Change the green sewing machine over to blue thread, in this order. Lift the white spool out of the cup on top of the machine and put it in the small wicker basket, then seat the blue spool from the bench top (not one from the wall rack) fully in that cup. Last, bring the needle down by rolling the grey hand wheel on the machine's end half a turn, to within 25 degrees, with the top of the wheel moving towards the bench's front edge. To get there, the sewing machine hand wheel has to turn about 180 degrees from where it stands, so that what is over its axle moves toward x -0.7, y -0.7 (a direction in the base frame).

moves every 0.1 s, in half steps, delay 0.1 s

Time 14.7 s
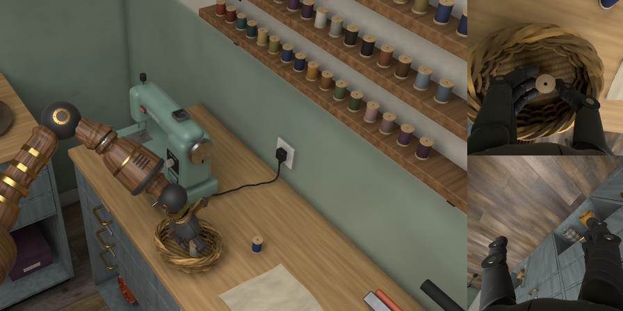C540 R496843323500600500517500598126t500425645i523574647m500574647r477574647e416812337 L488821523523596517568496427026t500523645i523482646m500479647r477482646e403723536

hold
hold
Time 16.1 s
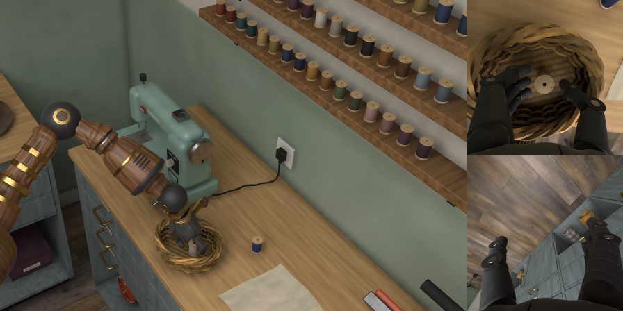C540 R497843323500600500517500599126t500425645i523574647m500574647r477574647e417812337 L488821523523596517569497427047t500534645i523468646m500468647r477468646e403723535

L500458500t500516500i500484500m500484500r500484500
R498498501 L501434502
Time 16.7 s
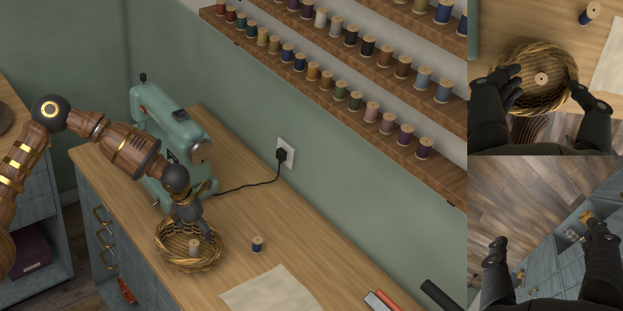C540 R496843323500600500517500598126t500425645i523574647m500574647r477574647e416812337 L492802524524596515563496422078t500549645i523453647m500453647r477453646e400715532

L565488514502526496500
L571498515502526493500
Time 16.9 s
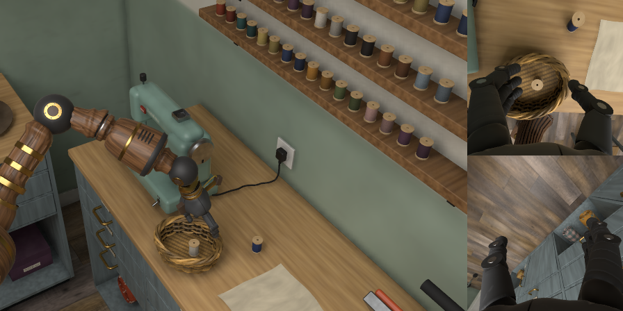C540 R496843323500600500517500598126t500425645i523574647m500574647r477574647e416812337 L500800526527596513555496417079t500549645i523453646m500453647r477453646e405713527

R500500503 L572502514504528492500
L573508511506528491500
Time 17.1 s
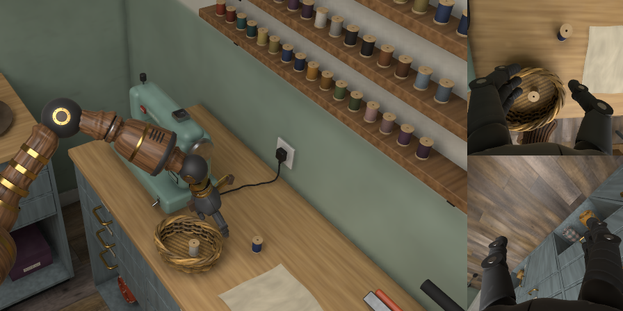C540 R497843323500600500517500599126t500425645i523574647m500574647r477574647e416812337 L508801527530595511546496411079t500549645i523453646m500453647r477453646e411713523

R500498500 L573512508505526489500
L570520508505526489500
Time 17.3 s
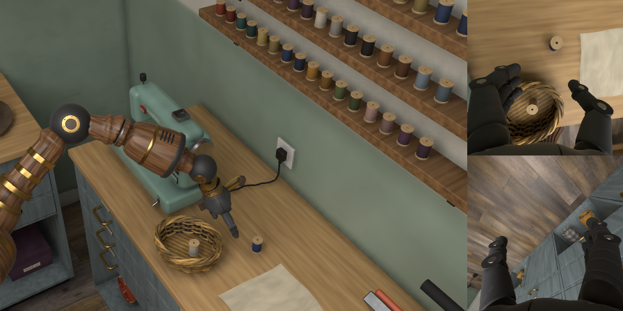C540 R496843323500600500517500599126t500425645i523574647m500574647r477574647e417812338 L516802528534593510537497407079t500549645i523453646m500453647r477453646e417715519

L568526508507526490500
L558528507506522491500
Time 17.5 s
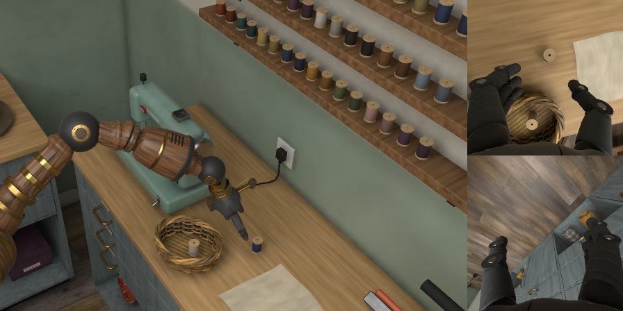C540 R497843324500600500517500599126t500425645i523574647m500574647r477574647e417812338 L523805529538592509527498404079t500549645i523453646m500453647r477453646e422718515

L545524507504516492500
L526516505502510493500
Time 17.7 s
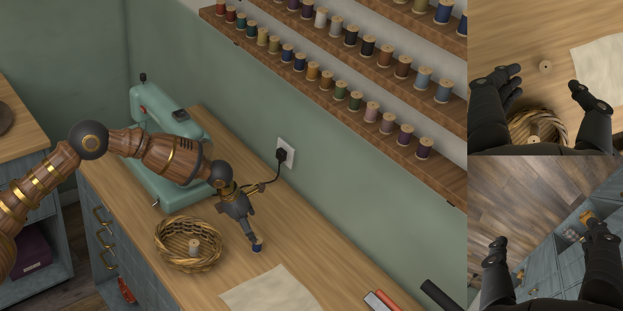C540 R497843323500600500517500598126t500425645i523574647m500574647r477574647e416812337 L529808529541591508521499402079t500549645i523453646m500453647r477453646e426722513

L514508502504506495500
R498498501 L507506502
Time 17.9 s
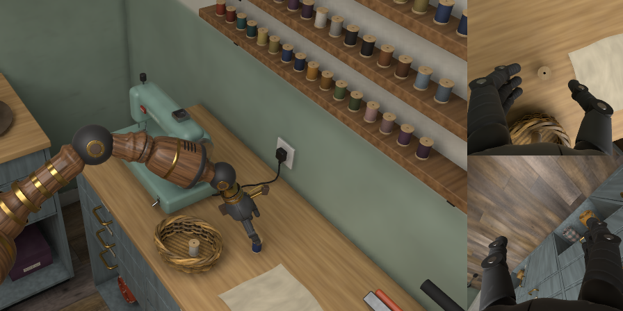C540 R496843323500600500517500598126t500425645i523574647m500574647r477574647e416812337 L531809530543590508518500402079t500549645i523453646m500453647r477453646e428723512

R500500500
L500502503
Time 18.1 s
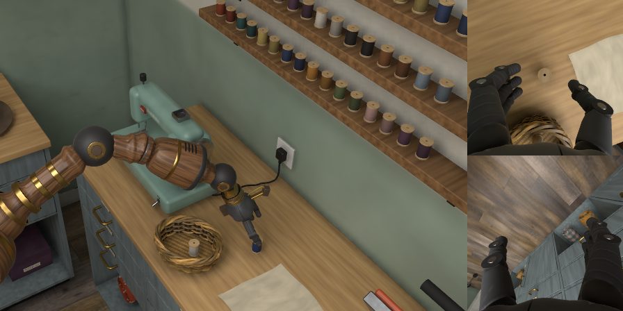C540 R496843323500600500517500599126t500425645i523574647m500574647r477574647e416812337 L531809530543590508518500402079t500549645i523453646m500453647r477453646e428723512

L498500501
R498498501
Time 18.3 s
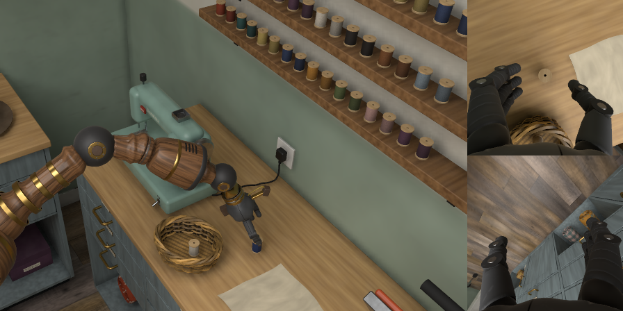C540 R497843323500600500517500599126t500425645i523574647m500574647r477574647e416812337 L531809530543590508518500402079t500549645i523453646m500453647r477453646e428723512

L500498497
L500502497t500496500i500504500m500504500r500504500
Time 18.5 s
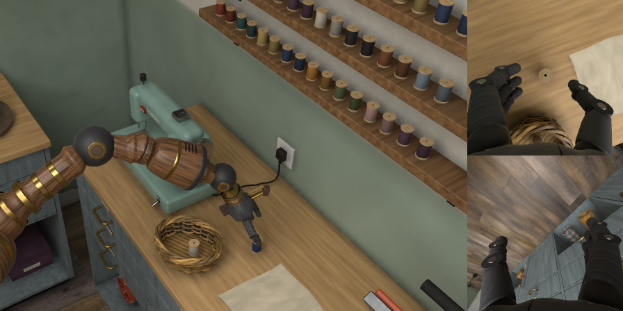C540 R496843324500600500517500599126t500425645i523574647m500574647r477574647e417812338 L531809530543590508518500402079t500549645i523453646m500453647r477453646e428723512

L503520500500502500500t500488500i500512500m500512500r500512500
L506540501i500512500r500512500
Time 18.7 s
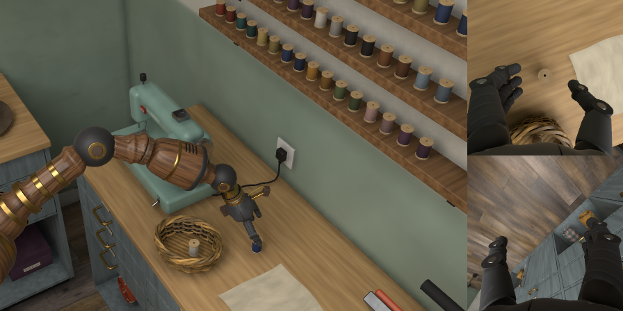C540 R496843323500600500517500599126t500425645i523574647m500574647r477574647e417812338 L532811530543590508517500402072t500546645i523456647m500456647r477456647e429724512

L508550501i500512500m500512500r500512500
L510550503t500490499i500512500m500512500r500512500
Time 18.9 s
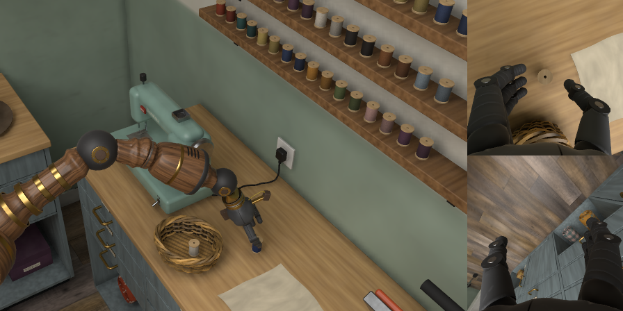C540 R496843324500600500517500599126t500425645i523574647m500574647r477574647e416812338 L533817530543590507517500401058t500539646i523464647m500464647r477464647e431727511

L507538502t500489499i500512500m500512500r500512500
L503524500t500488500i500512500m500512500r500512500
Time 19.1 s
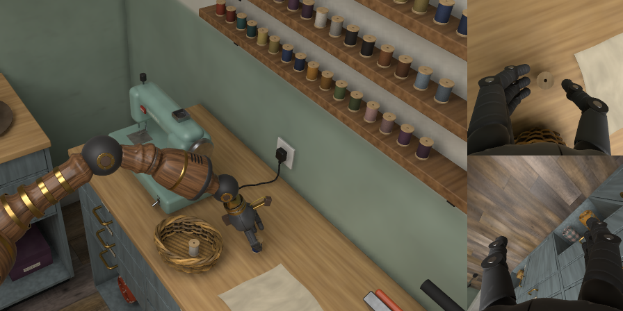C540 R497843323500600500517500599126t500425645i523574647m500574647r477574647e416812338 L534821530543590507517500401046t500534645i523471647m500471647r477471647e433730510

Lt500488500i500505500m500506500r500505500
L500502500t500495500i500505500m500506500r500505500
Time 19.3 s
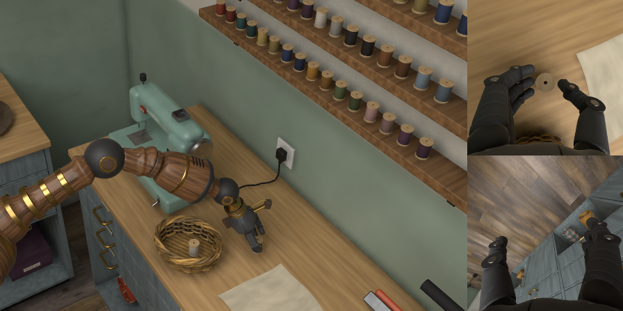C540 R496843323500600500517500599126t500425645i523574647m500574647r477574647e416812338 L534823530543590507517500401033t500528645i523477647m500477647r477477647e434731510

Lt500495500i500503500r500503500
Lt500497499m500503499
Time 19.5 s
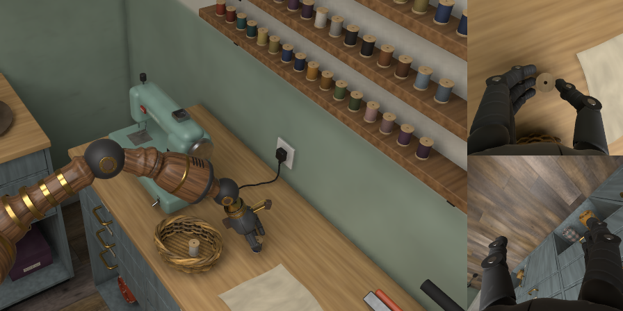C540 R496843323500600500517500599126t500425645i523574647m500574647r477574647e416812337 L534823530543590508517500401030t500525645i523478647m500478647r477478647e434731510

Lt500491497i500504499m500505498r500504499
Lt500489496i500504498m500506497r500504498
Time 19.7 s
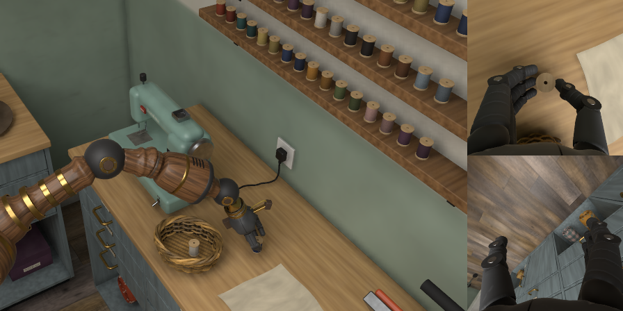C540 R496843323500600500517500599126t500425645i523574647m500574647r477574647e416812337 L534823530543590508517500401028t500524645i523480646m500478647r477480646e434731510

Lm500507498
Li500504499m500510497r500503499
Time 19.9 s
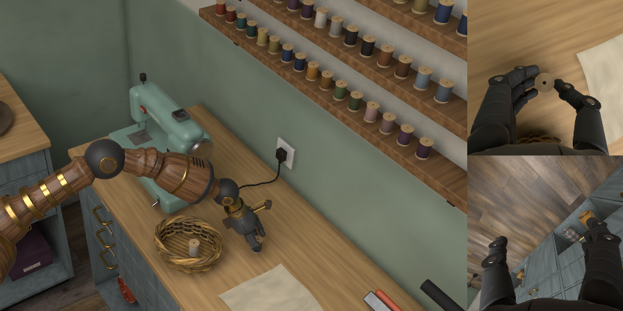C540 R496843323500600500517500599126t500425645i523574647m500574647r477574647e416812337 L534823530543590507517500401027t500521644i523482645m500476647r477482645e434731510

Lt500492498m500512497r500503500
hold
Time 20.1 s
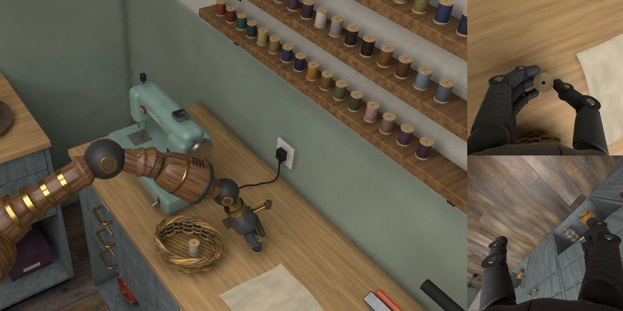C540 R496843323500600500517500598126t500425645i523574647m500574647r477574647e416812337 L534823530543590507517500401027t500521644i523484645m500476647r477485645e434731510

Lt500492498
hold
L498496501t500493498
L500478500t500494499
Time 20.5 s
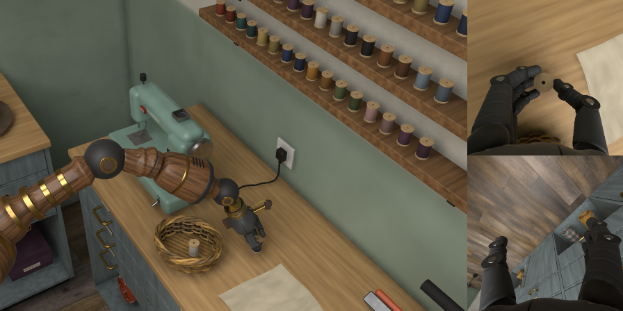C540 R496843323500600500517500599126t500425645i523574647m500574647r477574647e416812337 L534823530543590507517500401027t500521644i523485645m500476647r477485645e434731510

L500454500t500495499i500500501m500511497r500499500
L496430508t500495499
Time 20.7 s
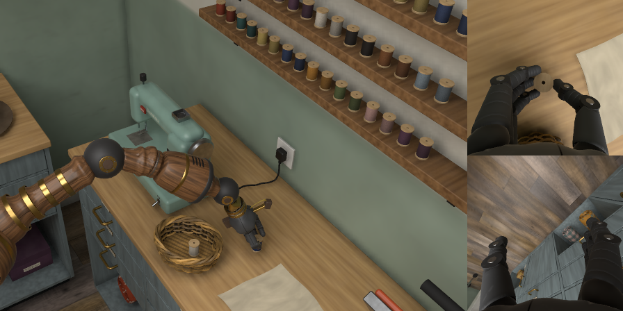C540 R497843324500600500517500599126t500425645i523574647m500574647r477574647e416812337 L534820530543590507517500401027t500521644i523485645m500476647r477485645e433729510

L489414515500498500500i500499500m500508498
L483408527502494499500t500496499i500499500r500498501
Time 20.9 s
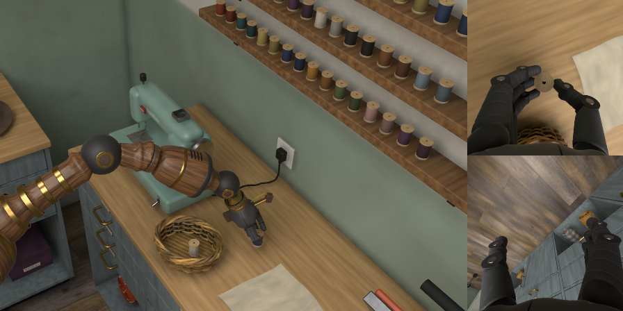C540 R497843323500600500517500599126t500425645i523574647m500574647r477574647e416812337 L533811532543590508517500401027t500521644i523484646m500477647r477485645e429725512

L477408537502492499500t500497499i500498500
L470414544502492499500
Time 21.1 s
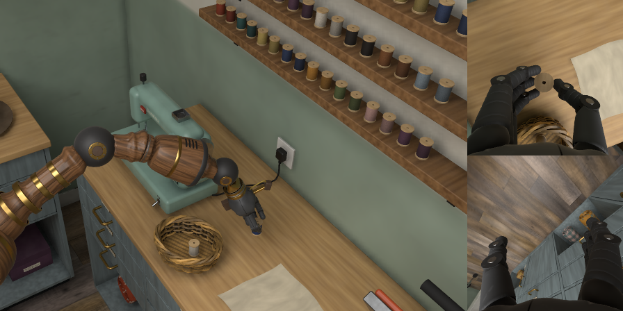C540 R496843323500600500517500599126t500425645i523574647m500574647r477574647e416812337 L531801535544589509520500402027t500522644i523484645m500477647r477484645e425721515

L465420550503492498500
L460422554503490498500m500509498
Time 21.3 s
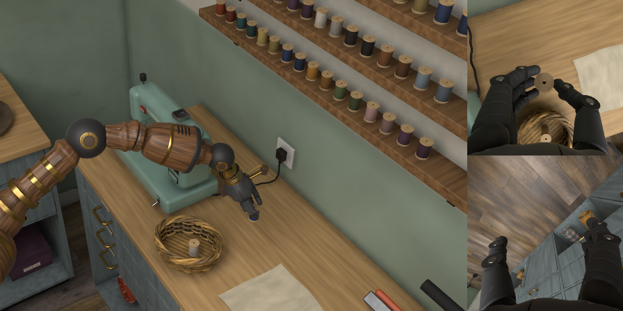C540 R496843323500600500517500599126t500425645i523574647m500574647r477574647e416812337 L528792540544589511523501403027t500522645i523483646m500477647r477483646e419718519

L459422552503488498500
L456424552503488498500t500495499
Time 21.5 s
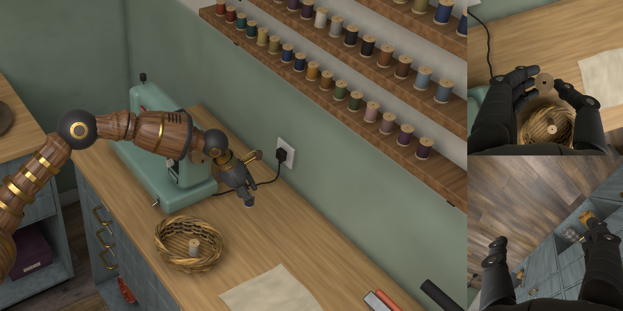C540 R496843324500600500517500599126t500425645i523574647m500574647r477574647e416812337 L523784546545588514527501404027t500522645i523483646m500477647r477483646e413715523

L452428553504488495500i500501500
L450430554504486495500
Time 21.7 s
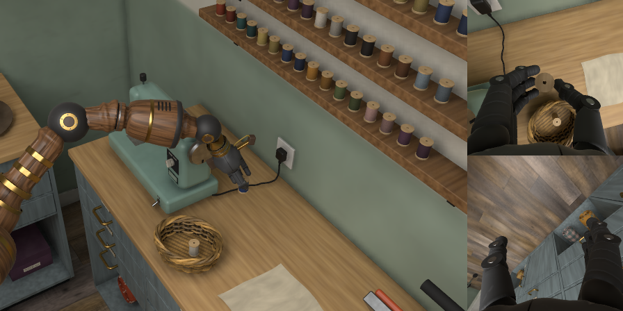C540 R496843323500600500517500599126t500425645i523574647m500574647r477574647e416812337 L518776552545588517531502405027t500522645i523483646m500477647r477483646e406714527

L450432557504484495500
L448434558504484495500
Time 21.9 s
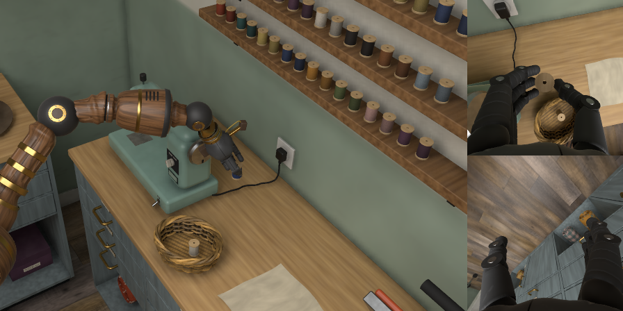C540 R496843323500600500517500599126t500425645i523574647m500574647r477574647e416812337 L513768558547586520536503407027t500522645i523483646m500477647r477483646e400714531

L447438556504484495500t500496499i500499500m500507498
L445440560504482495500t500497499
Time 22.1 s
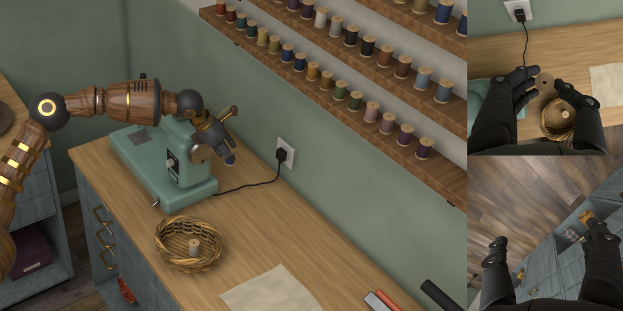C540 R496843323500600500517500599126t500425645i523574647m500574647r477574647e416812337 L507761564547585524542503409027t500522645i523484646m500477647r477483646e394714535

L445444563505480496500r500499500
L441450565502478499500
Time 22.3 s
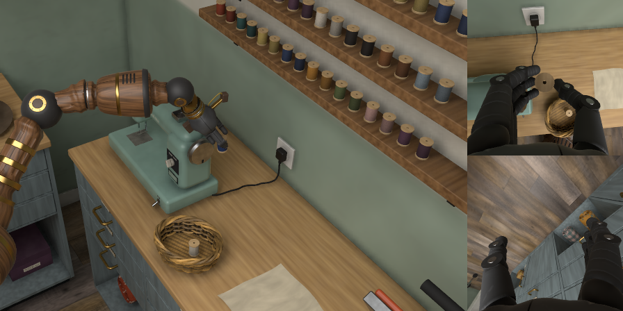C540 R496843323500600500517500599126t500425645i523574647m500574647r477574647e416812337 L501755571547583528548503412028t500523645i523483646m500477647r477483646e389716538

L440456567499476498500
L439462569497476502500t500495499m500508498r500501500
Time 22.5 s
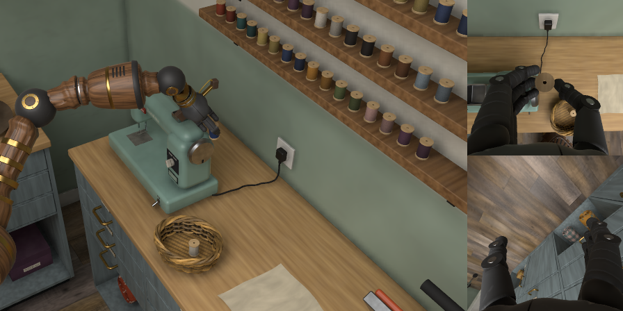C540 R496843323500600500517500599126t500425645i523574647m500574647r477574647e416812337 L494749578545583532555502416028t500523645i523483646m500477647r477482646e385718541

L437468573493478508500i500501500
L436474572491480512500t500494499
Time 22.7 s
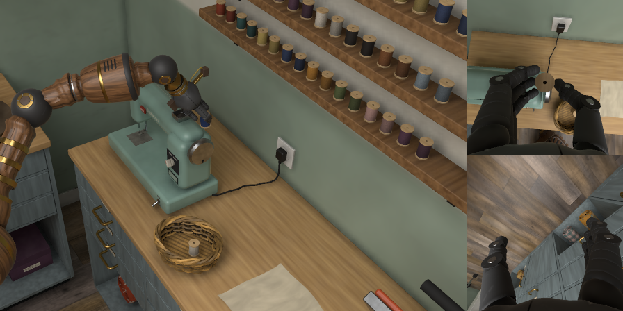C540 R496843324500600500517500599126t500425645i523574647m500574647r477574647e416812337 L487746586542584534562501422027t500523645i523483646m500478647r477483646e384718541

L437484566487482512500
L447500553490488510500t500495499
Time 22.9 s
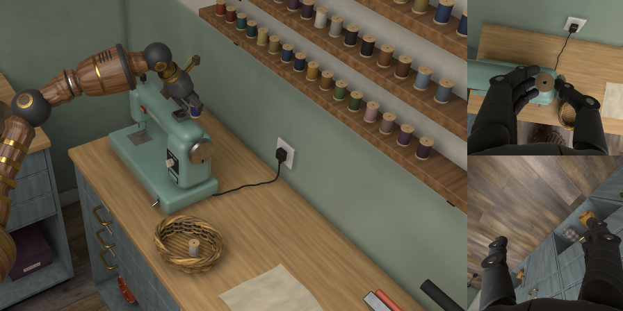C540 R496843323500600500517500599126t500425645i523574647m500574647r477574647e416812337 L480743594536587533567501426027t500523645i523483646m500477647r477483646e385718541

L460514537493492508500t500497499i500499500m500507498r500499500
L477518522t500498499
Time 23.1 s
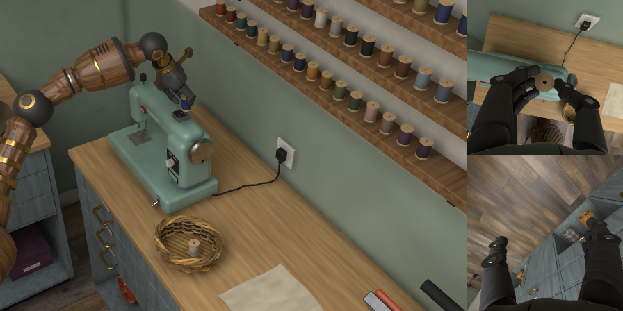C540 R496843323500600500517500599126t500425645i523574647m500574647r477574647e416812337 L475744599532589531570500429027t500522645i523483646m500477647r477483646e385720542

L490514510i500498501m500506499
L497508502t500498500r500499501
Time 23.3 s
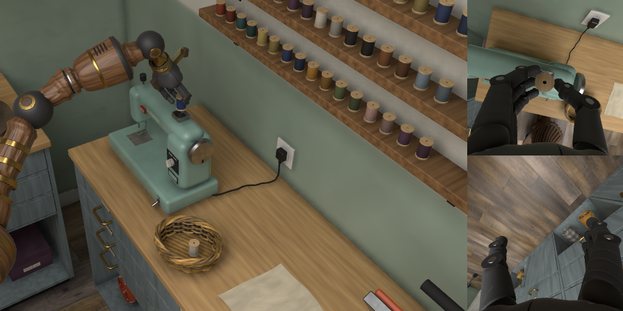C540 R496843324500600500517500599126t500425645i523574647m500574647r477574647e416812337 L473746601531590530571500430028t500523645i523483646m500478647r477483646e384721543

L498504501t500496499m500506498
Li500501500m500507498r500500499
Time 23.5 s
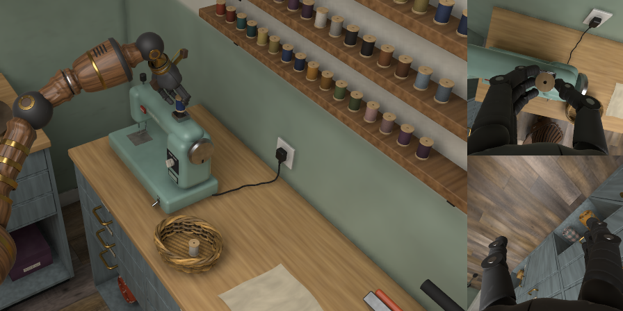C540 R496843323500600500517500599126t500425645i523574647m500574647r477574647e416812337 L473747601531590531571500430028t500524645i523482646m500478647r477482646e384722543

Li500501500m500506499r500500499
Lt500497499m500505499
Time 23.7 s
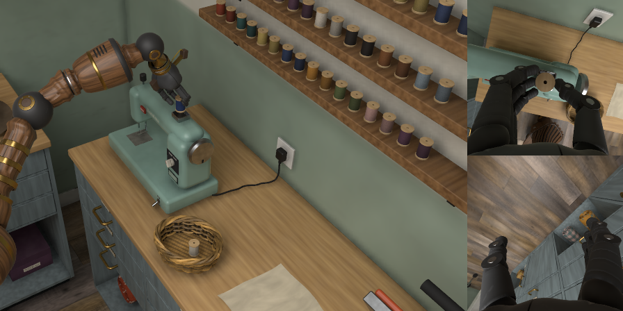C540 R496843323500600500517500599126t500425645i523574647m500574647r477574647e416812337 L473747601530590531571500430028t500524645i523482646m500478647r477482646e384722543

hold
Li500499500
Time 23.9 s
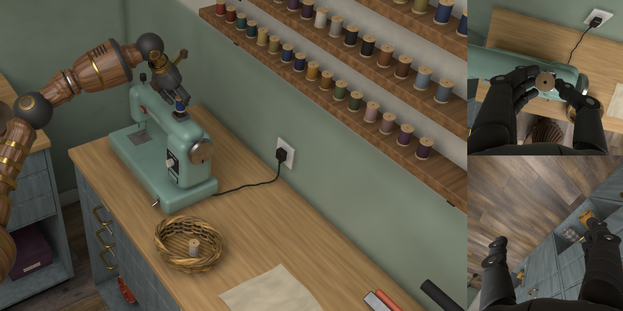C540 R496843323500600500517500599126t500425645i523574647m500574647r477574647e416812337 L473747601530590531571500430028t500524645i523482646m500478647r477482646e384722543

L498504497
L496510495m500506498
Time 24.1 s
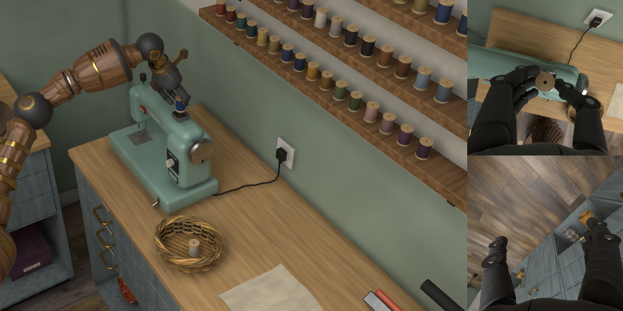C540 R496843323500600500517500599126t500425645i523574647m500574647r477574647e416812337 L472747601530590531571500430028t500524645i523482646m500478647r477482646e383722544

L496512495t500496499
L498514497i500501500
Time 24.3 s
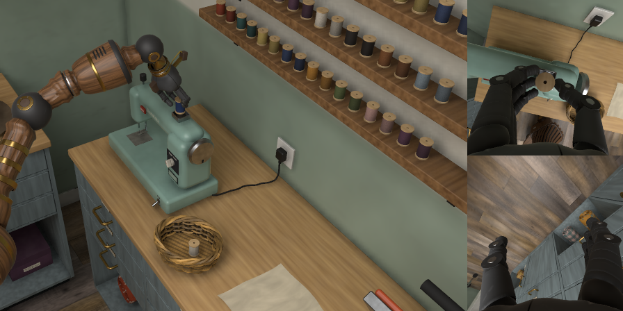C540 R496843324500600500517500599126t500425645i523574647m500574647r477574647e416812337 L472749600531590531571500430028t500524645i523481646m500478647r477482646e382724545

L499514498
L500514500t500495498m500506498r500501500
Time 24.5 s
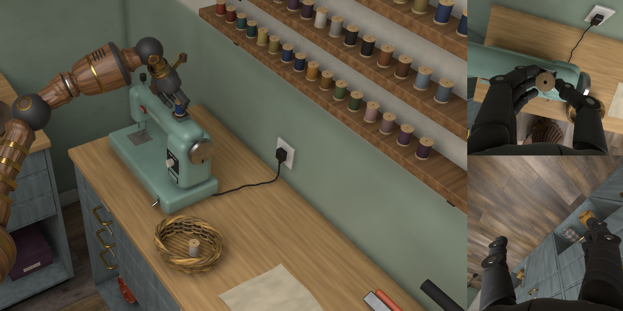C540 R496843324500600500517500599126t500425645i523574647m500574647r477574647e416812337 L472751600531590531571500430028t500524645i523482646m500478647r477482646e381725546

L500512500
L500512500
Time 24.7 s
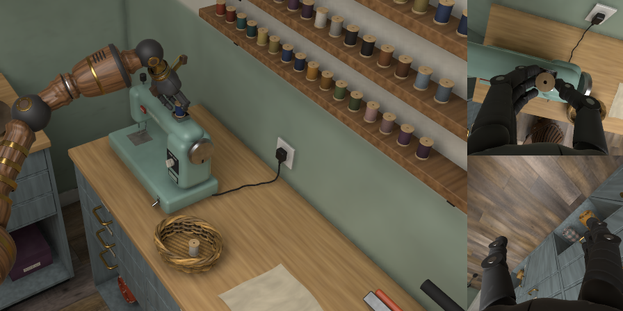C540 R496843323500600500517500599126t500425645i523574647m500574647r477574647e416812337 L472752600531590531571500430027t500523645i523482646m500478647r477482646e381726546

Lt500496499m500507498
Lt500495499i500501499m500508498
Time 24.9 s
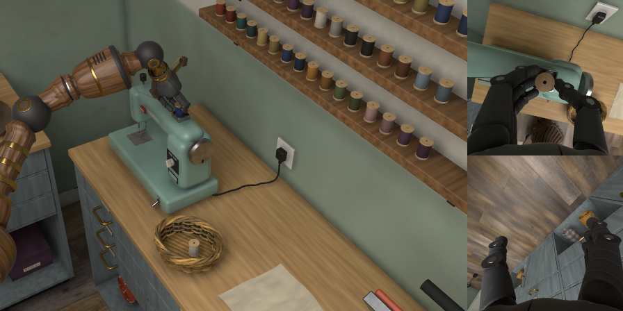C540 R496843324500600500517500599126t500425645i523574647m500574647r477574647e416812337 L472753600530590531571500430027t500523645i523482646m500478647r477483646e381727547

hold
Lt500494499
Lt500496499m500506499
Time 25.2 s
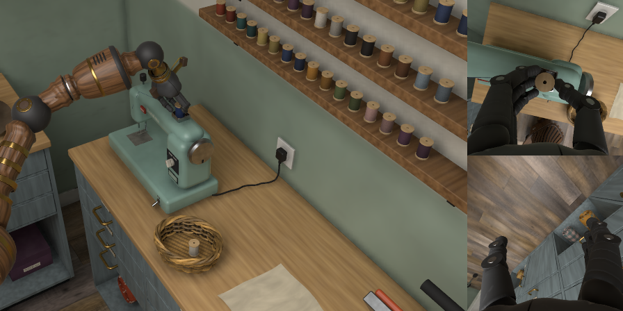C540 R496843323500600500517500599126t500425645i523574647m500574647r477574647e416812337 L472753600530590531571500430027t500523645i523483645m500478647r477483646e381727547

Lt500499499m500502499
L499500498502502499500t500501500i500499501m500499500r500499500
Lt500503500i500497501m500498500r500497500
